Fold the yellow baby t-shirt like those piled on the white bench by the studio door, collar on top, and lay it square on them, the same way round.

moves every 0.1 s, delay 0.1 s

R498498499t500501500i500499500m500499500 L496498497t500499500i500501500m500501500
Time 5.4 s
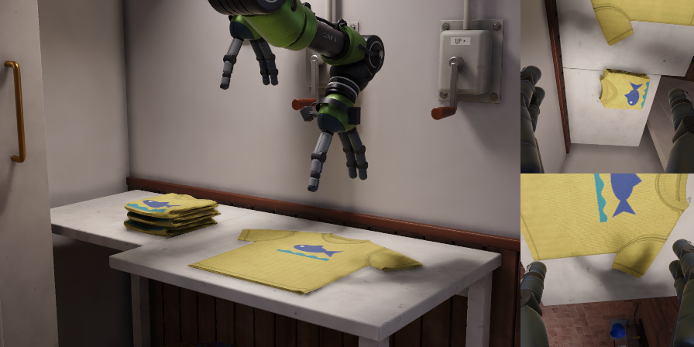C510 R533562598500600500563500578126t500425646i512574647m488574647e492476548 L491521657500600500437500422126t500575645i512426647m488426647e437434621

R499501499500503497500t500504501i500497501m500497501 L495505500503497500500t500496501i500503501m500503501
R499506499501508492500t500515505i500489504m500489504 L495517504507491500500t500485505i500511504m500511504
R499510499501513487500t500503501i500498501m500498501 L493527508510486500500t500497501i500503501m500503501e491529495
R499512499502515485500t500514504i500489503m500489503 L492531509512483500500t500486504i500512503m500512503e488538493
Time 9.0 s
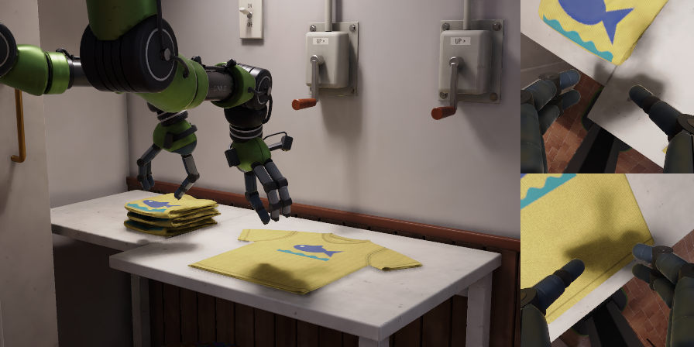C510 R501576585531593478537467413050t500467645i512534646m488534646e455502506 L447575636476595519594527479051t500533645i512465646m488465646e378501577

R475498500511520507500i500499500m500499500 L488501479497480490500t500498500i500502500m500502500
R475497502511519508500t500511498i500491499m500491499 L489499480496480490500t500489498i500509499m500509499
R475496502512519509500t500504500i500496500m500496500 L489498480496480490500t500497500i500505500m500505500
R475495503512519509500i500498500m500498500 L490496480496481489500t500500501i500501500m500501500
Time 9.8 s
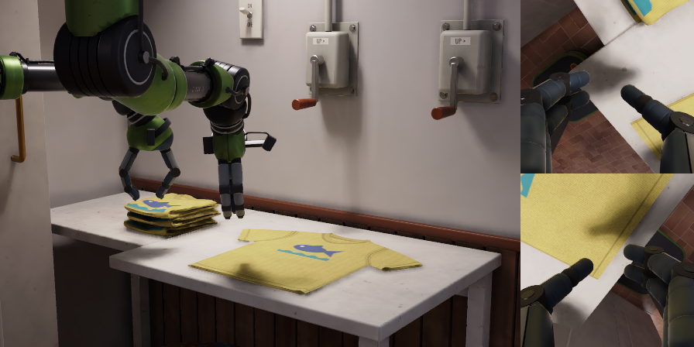C510 R484573587505600495498495400032t500476644i512525646m488525646e450503494 L441573623495600502597504522032t500524644i512475646m488475646e362503563

R492496502504505504500t500496501 L498497494498494496500t500504501
R497499500
L500500499i500498500m500498500
hold
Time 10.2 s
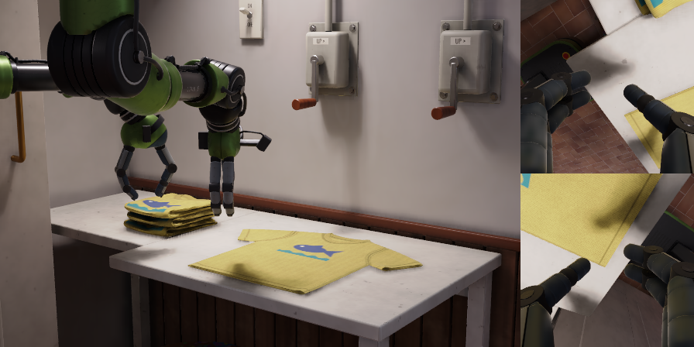C510 R481572588500600500492500400035t500473645i512525647m488525647e449503491 L440572620500600500595500530034t500526645i512475647m488475647e359502560

hold
hold
hold
R499499498 L498499498
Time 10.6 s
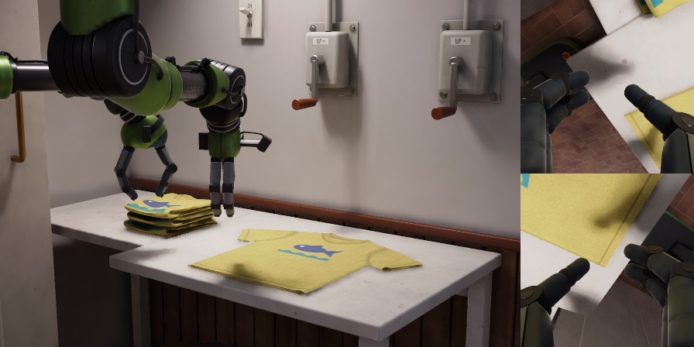C510 R481572588500600500492500400036t500473645i512525647m488525647e449503491 L440572620500600500595500530036t500527645i512474646m488474646e358502560

hold
hold
R499499499
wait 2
B500498500
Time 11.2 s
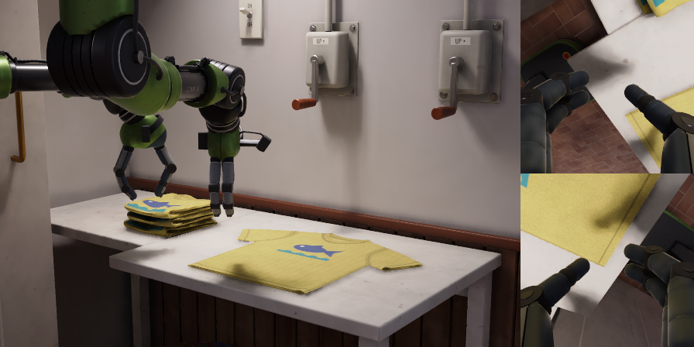C510 R481572587500600500492500400036t500473645i512525647m488525647e449503491 L440572620500600500595500530036t500527645i512474646m488474646e358502560

B500490500
B500476500
B500462500
B500451500
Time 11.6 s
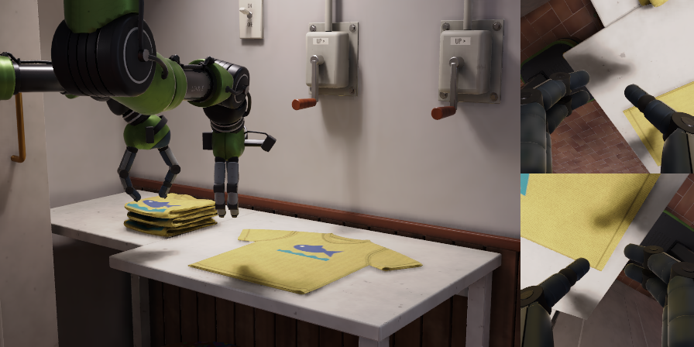C510 R485572584500600499492499400036t500473645i512525647m488525647e452503488 L444572617500600499595500530036t500527645i512474646m488474646e362502557

B500445500
B500444500
B500448501
B500456501
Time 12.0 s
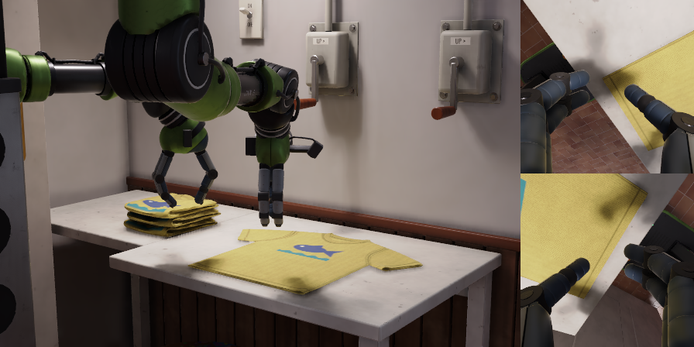C510 R505572568499600500492500400036t500473645i512525647m488525647e470503474 L464572601499600500595500530036t500527645i512474646m488474646e379502543

B500469500
B500484500
hold
hold
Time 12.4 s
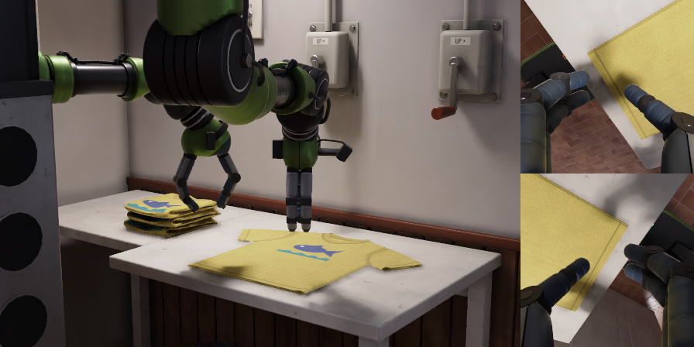C510 R514572561499600500492500400036t500473645i512525647m488525647e481503465 L473572594499600500595501530036t500527645i512474646m488474646e390502534

hold
hold
hold
hold
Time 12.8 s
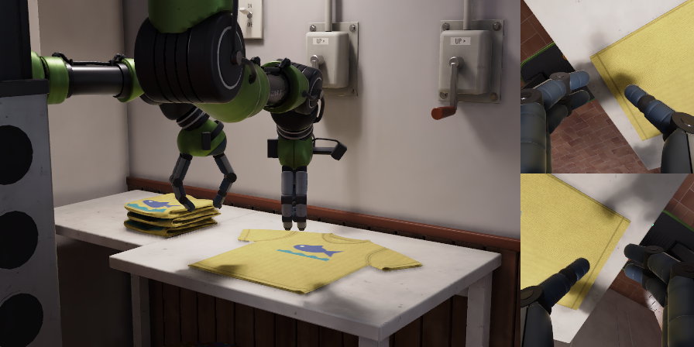C510 R512572562500600500492500400036t500473645i512525647m488525647e481503465 L471572595500600500595500530036t500527645i512474646m488474646e390502534

hold
hold
hold
hold
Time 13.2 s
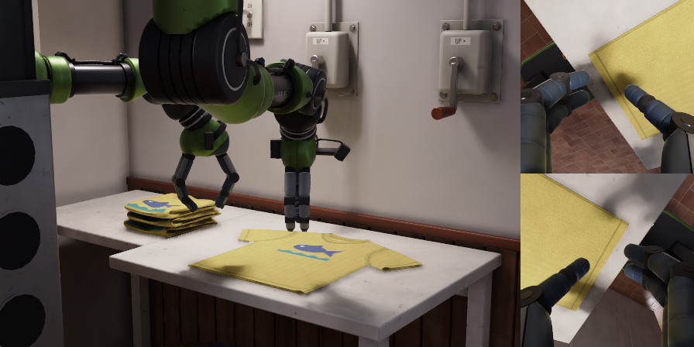C510 R513572562500600500492500400036t500473645i512525647m488525647e481503465 L472572594500600500595500530036t500527645i512474646m488474646e390502534

R499512501500501500500 L501512500
R500524501 L503525500500499500500
R501535502500502500500 L504535501500498500500
R501537503 L504537502
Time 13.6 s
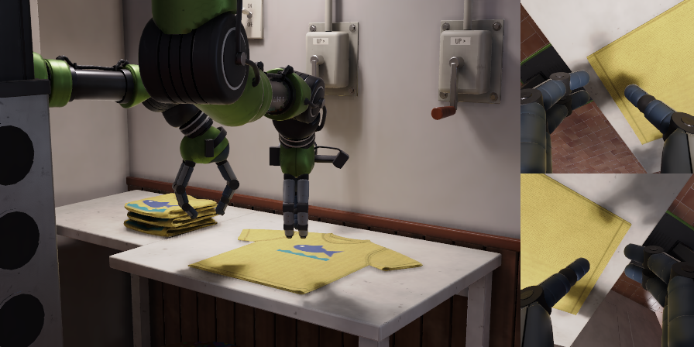C510 R513577562499600500491500400036t500473645i512525647m488525647e481503466 L472577595500600500595500530036t500527645i512474646m488474646e391502535

R501538503500502499500 L504538502500498499500
R500536503500502499500 L504536502501498499500
R500530501 L502530500
R500522500 L501522500
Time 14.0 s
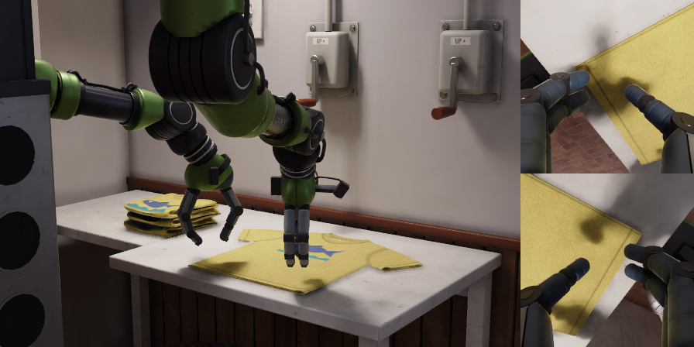C510 R514590564500600499489499401036t500473645i512525647m488525647e483503470 L474590596500600500595500533036t500527645i512474646m488474646e395503538

R500517499 L499517499500500500500
R499514499 L499514499
R499509499 L499510499
hold
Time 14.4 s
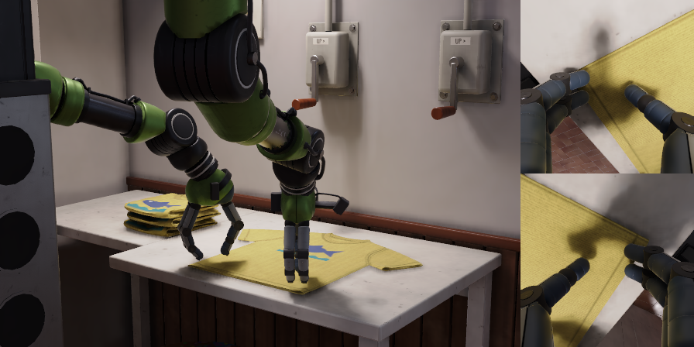C510 R514596564500600499488499401036t500473645i512525647m488525647e484503473 L474596596500600500594500533036t500527645i512474646m488474646e397503540

hold
hold
R500500499
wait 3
L500499500
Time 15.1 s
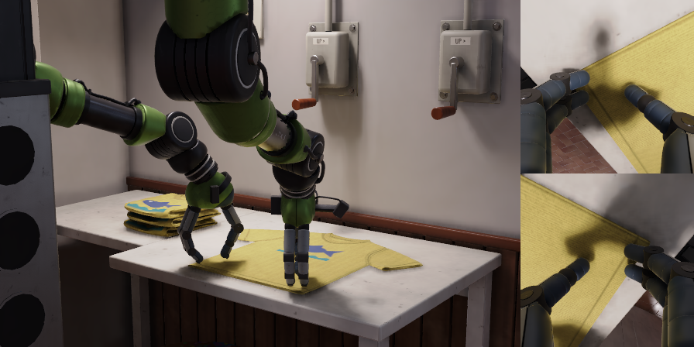C510 R514597564500600500488500401036t500473645i512525647m488525647e484503474 L474597595500600500594500533036t500527645i512474646m488474646e397503540

R500499501 L501499500
hold
hold
hold
hold
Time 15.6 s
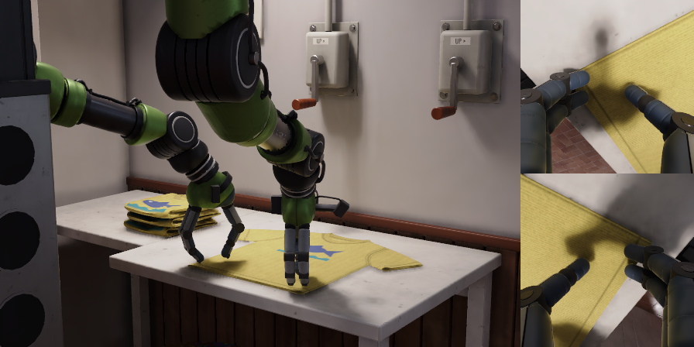C510 R514597564500600499488500401036t500473645i512525647m488525647e484503474 L474597596500600500594500533036t500527645i512474646m488474646e398503541

R499500499 L500500499
R499501499 L500501499
R499503499 L500502499
R500503499 L499503499
R500503499 L499503500
R500503499 L499503500
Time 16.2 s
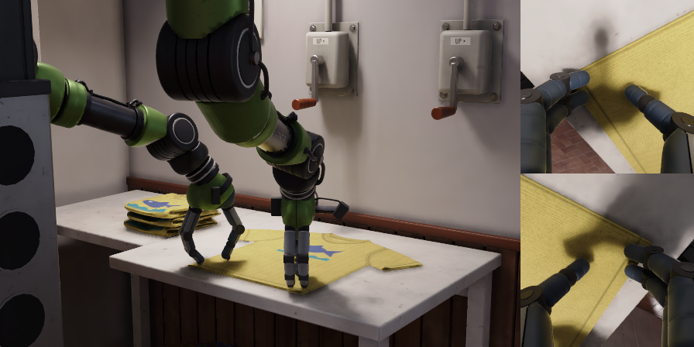C510 R514597564500600500488500401036t500473645i512525647m488525647e484503474 L474598596500600500594500533036t500527645i512474646m488474646e398503541

L500503500
R499502500 L500503499
R499502500 L500503499
R500503500 L499503499
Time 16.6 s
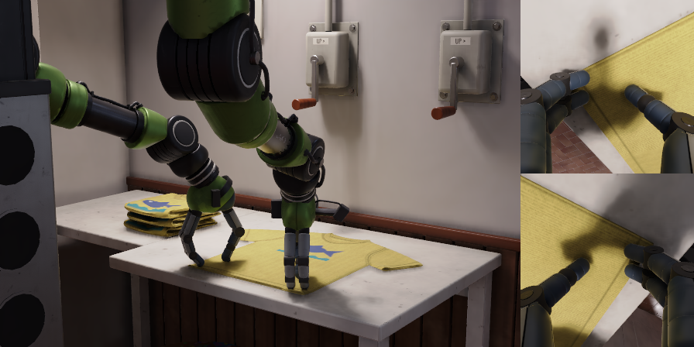C510 R514598564500600499488499401036t500473645i512525647m488525647e485503475 L474599596500600500594500533036t500527645i512474646m488474646e398503541

R500503499t500504499i500497499m500497499 L499503499t500495499i500504500m500504500
R499503500t500513496i500490497m500490497 L500503499t500484495i500513497m500512497
Rt500523491i500481494m500481494 Lt500472488i500522493m500522493
R498501501t500532484i500474490m500474490 L501502499t500467482i500527489m500527489
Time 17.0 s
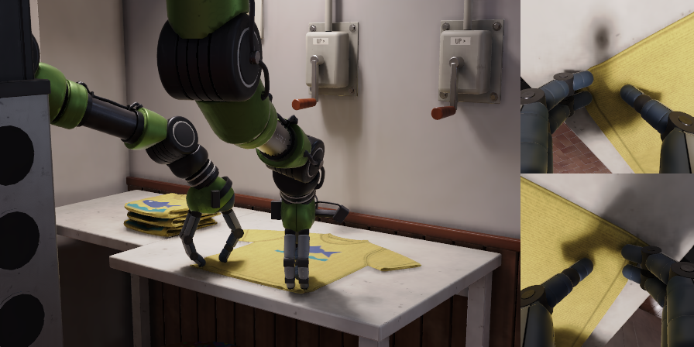C510 R514599564500600500488500401023t500480643i512520645m488520645e485503475 L474599595500600500594500533020t500518643i512481645m488480645e399503542

Rt500527485i500476490m500476490 L501500499t500476487i500521491m500522491
R498500500t500514494i500486495m500486495 L501499498t500490497i500511497m500511497
R498501499t500508498i500491498m500491498 L501500497t500496501i500507499m500507499
R498503500t500504501i500495500m500496500 L501501497t500500503i500503501m500503501
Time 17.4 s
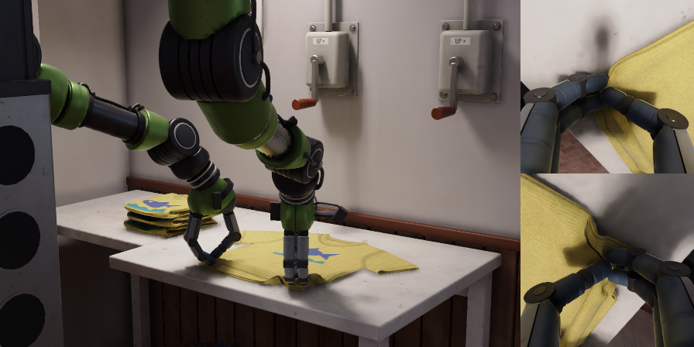C510 R513600564500600499488500401000t500496638i512507642m488507641e485503476 L475600595500600500594500533000t500502637i512492642m488492642e399503542

R498503500 L501502498t500501503m500502500
R499503501t500502501i500496500m500497500 Lt500504504i500501501m500500501
R498503500t500504499i500494498m500495499 L500503498t500502502i500502500m500502500
R498503500t500504499i500495499 L500503498t500503502i500501500m500501500
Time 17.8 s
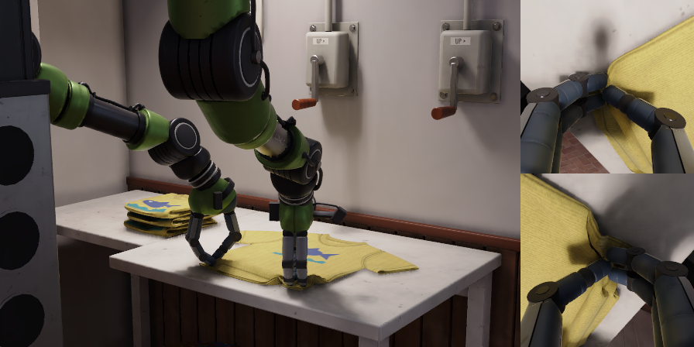C510 R513600565500600500488500401000t500495640i512507643m488507643e485503476 L475599595500600500594500533000t500504640i512492644m488492643e399503542

R498503500t500513493i500487495m500488495 L501503498t500493497i500508497m500507498
R498502500t500522486i500480490m500481490 L501502498t500482490i500516493m500516493
R498502500i500479489m500480490 Lt500477485i500521489m500520490
Rt500522485 L500502498t500477484i500521489m500520489
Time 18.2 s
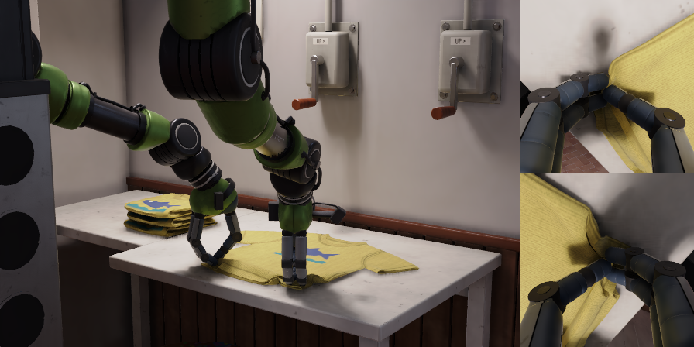C510 R513600565500600500488500401000t500496640i512506643m488505643e485503476 L476600595500600500594500533000t500504640i512493643m488494643e400503542

Lt500477485i500521489m500520489
hold
Rm500481490
hold
Rt500522485
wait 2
R499498499 L499499499
R499495499 L499495499
R499491499 L499492499
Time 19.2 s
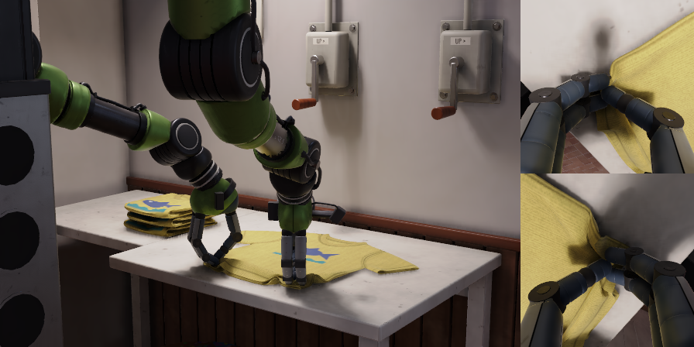C510 R512599565500600499488500401000t500496640i512506643m488504643e485503476 L476599595500600500594500533000t500503640i512494643m488496643e399503542

R499489499501501500500t500523485 L499489499i500521489
R499488499 L499488499m500516491
R500486499 L499487499
R500481498i500479489 L499482498i500522489
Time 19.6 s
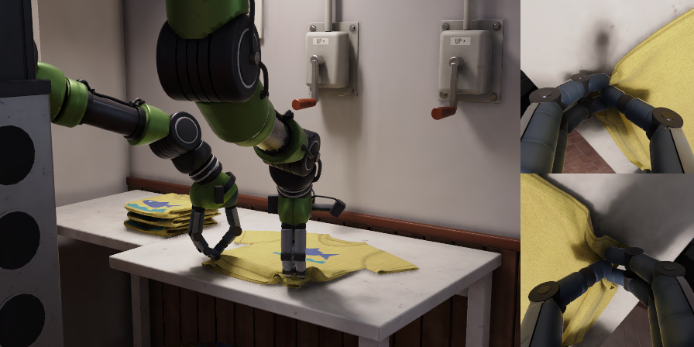C510 R512596565500600500488500401000t500496640i512506643m488504643e484503474 L476596595500600500594500533000t500502640i512494643m488499642e398503541

R499476498500499501500 L499476498
R499471497 L498471497500501500500m500516491
R499469497500498500500 L498469497t500478485
R499469496 L498469497500502500500i500522488
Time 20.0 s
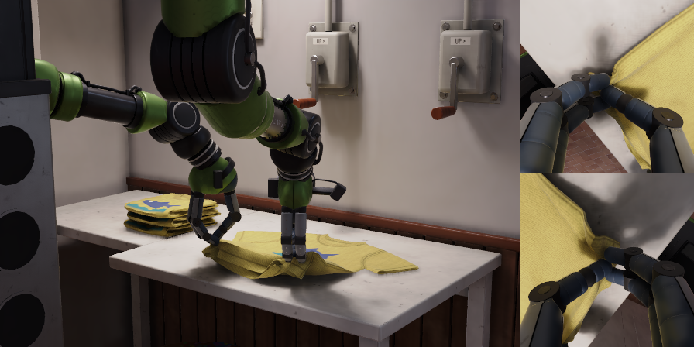C510 R512588565499600500489500401000t500496640i512506644m488504643e483503471 L476588594500600500595500532000t500502640i512494644m488499642e395503539

R499469497 L499469497
R498469497500499500500m500481490 L499469497
R498469497 L499469497500501500500
R499469497500499500500 L498468497
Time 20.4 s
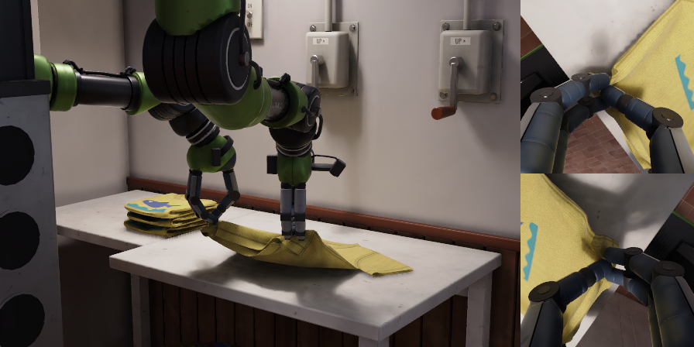C510 R512578564500600501490501401000t500496640i512506644m488504643e482503467 L475578593500600500595500531000t500502640i512494644m488499642e392503536

R499469497500498500500 L498468497500501501500
R499469496 L498469497500501501500
R498468497m500481489 L498469497500502500500
R498468497500499500500 L499469497
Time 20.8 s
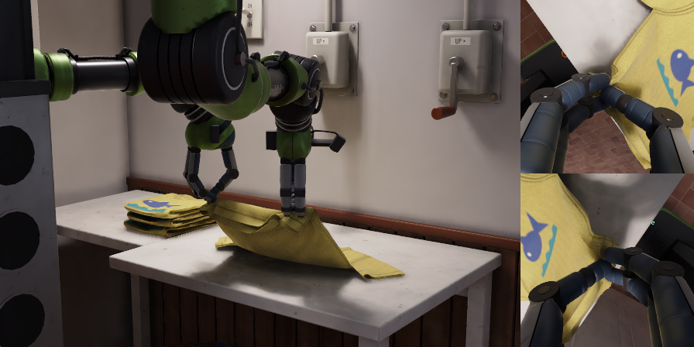C510 R512568563500600501492501400000t500496640i512505644m488503643e481503465 L475568592500600500595500530000t500502640i512494644m488499642e390502535

R499470497 L499470497
R499479497 L499479498
L499489498
L499496499
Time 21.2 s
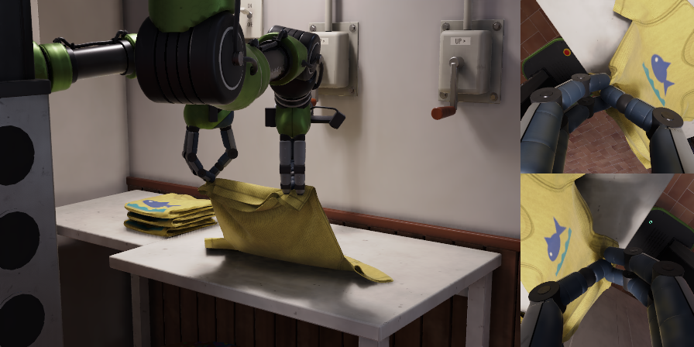C510 R511559562500600501493501400000t500496640i512505644m488503643e480502463 L475559592500600500596500529000t500502640i512494644m488499642e389502534

hold
hold
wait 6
R499490498500499500500 L499490497500501500500
R498481495500498500500 L498481495500502500500
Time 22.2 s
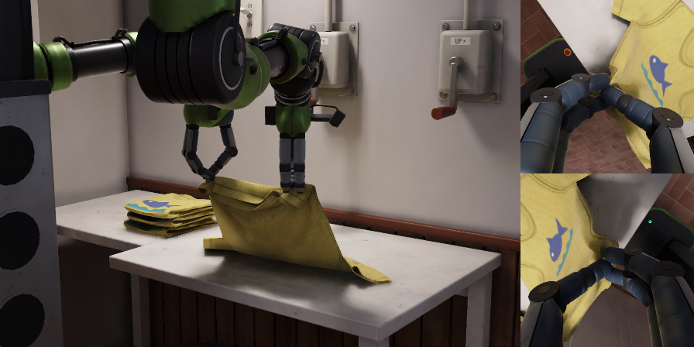C510 R511558562500600501492500400000t500496640i512505644m488503643e480502463 L475558592500600500596500529000t500502640i512494644m488499642e389502534

R498474493 L498474493
R497472492500498500500 L497472493500502501500
R498471493 L497471493
R498471493499498500500 L498471493500502500500
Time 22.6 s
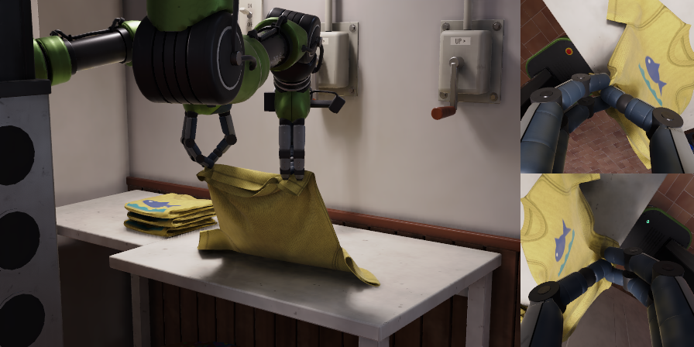C510 R511552560500600501494501400000t500496640i512505644m488503643e480502462 L474552590500600500596500527000t500502640i512494644m488499642e388502533

R498471494499498500500 L498471493
R498471493 L498472493500502500500
R497471493500498500500 L497472493
R497472492 L497471493500502500500
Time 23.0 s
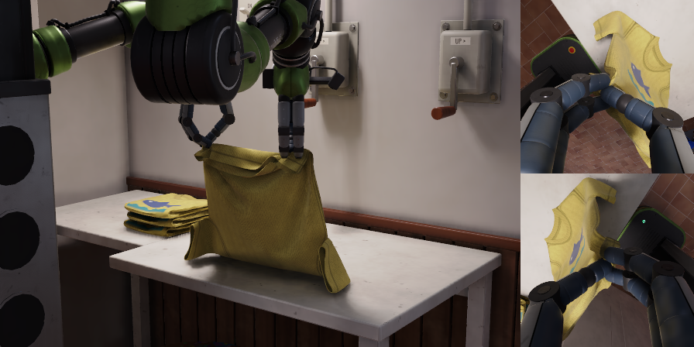C510 R511542558500600500496500400000t500496640i512505644m488503643e480502462 L474542588500600500597500525000t500502640i512494644m488499642e388502533

R497472493500498500500 L497471493
R498472493 L498472493500502500500
R498474494499498500500 L498475493
R498477494 L499477494
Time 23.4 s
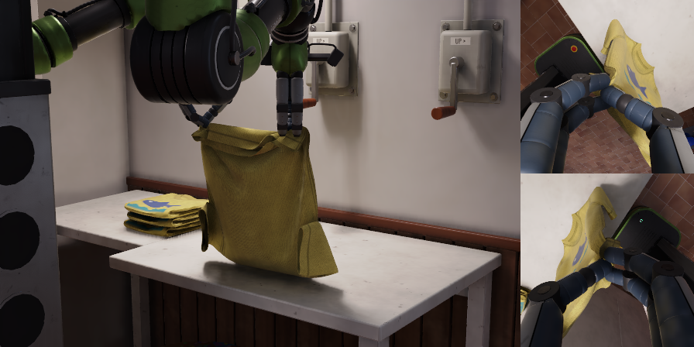C510 R510533556500600500498500400000t500496640i512505644m488503643e479502462 L473533586500600500597500523000t500502640i512494644m488499642e388502534

R498480494 L498479494500501500500
R498481494500499500500 L498480495
R498481494 L498481495500501500500
R498481494500499500500 L498481495
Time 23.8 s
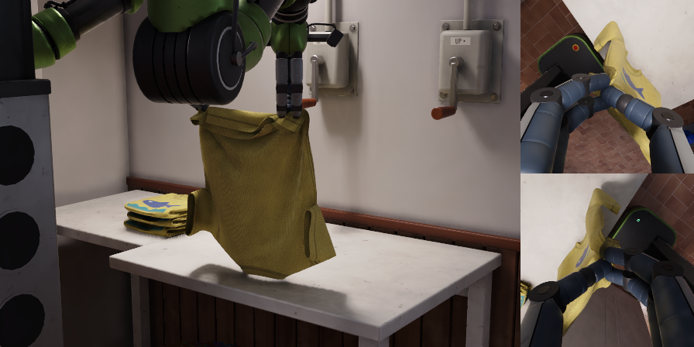C510 R509526555500600499500499400000t500496640i512505644m488503643e480502463 L473526584500600500598500522000t500502640i512494644m488499642e389502535

R498481494 L498481494499501501500
R498481495500499500500 L498481494
R498481495 L498481494500501500500
R498481495500499500500 L498481494500501500500
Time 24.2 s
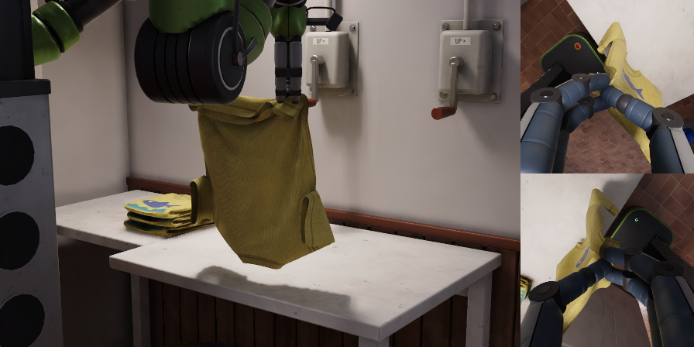C510 R509519553500600500501500400000t500496640i512505644m488503643e480503464 L472519583500600500598500521000t500502640i512494644m488499642e391503536

R498481494500499500500 L498481494500502500500
R498481494 L498482495
R498487496 L498487496
hold
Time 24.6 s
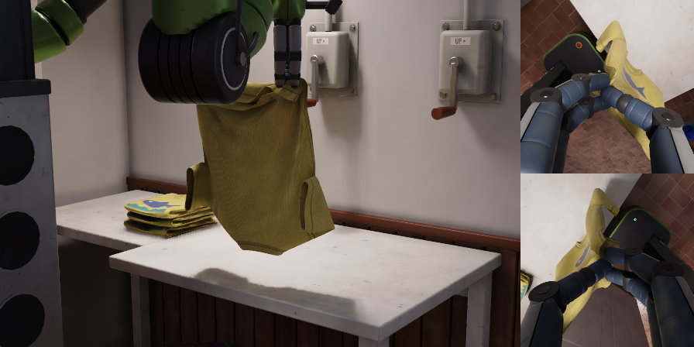C510 R509513551500600500502500400000t500496640i512505644m488503643e481503466 L472513581500600500598500519000t500502640i512494644m488499642e393503538

hold
R499499499
hold
hold
